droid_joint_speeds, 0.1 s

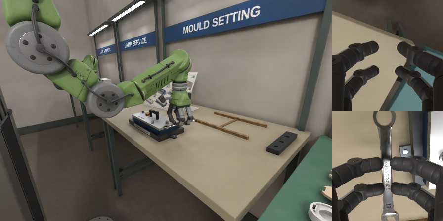R joints 0 -6 36 84 118 152 35, 473 -190 74, -1 2 -100, 13 99 2, 7, tips 18 -12 130, 18 11 130, -18 11 131, -18 -12 131. L joints 53 -11 52 72 118 151 -5, 322 520 100, 0 0 -100, -35 94 0, 23, tips 19 19 146, 18 -20 147, -18 -19 146, -18 19 147. Torso joints 763. Base. Camera 62 -655 325, 57 77 -29, 80 -60 -3

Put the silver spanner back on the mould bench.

[0.44, 0.31, -0.26, -0.25, 0.28, -0.45, -0.29, 1.00, 0.000, 0.000, 0.000, 0.000, 0.000, 0.000, 0.000, 0.000, 0.000, 0.000, 0.000, 0.000, 0.00, 0.00, 0.00, 0.00, 0.00, 0.00, 0.00, 0.82, 0.000, 0.000, 0.000, 0.000, 0.000, 0.000, 0.000, 0.000, 0.000, 0.000, 0.000, 0.000, 0.000, 0.000, 0.000, 0.00]
